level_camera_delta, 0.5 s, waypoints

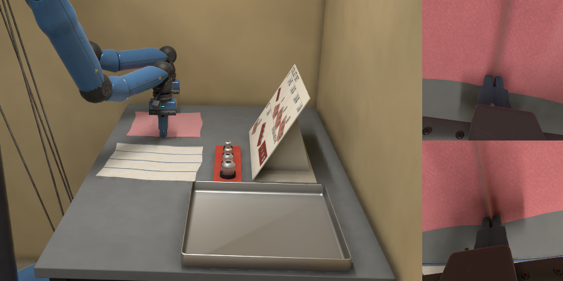R -162 693 1858, 0 100 0, 100 0 0, 3. L -164 693 2123, 0 100 0, -100 0 0, 3. Base. Camera 711, 1 36 93, 100 -1 0

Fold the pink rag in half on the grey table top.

R557411499500500500503 L557411502500500500503 B500500500
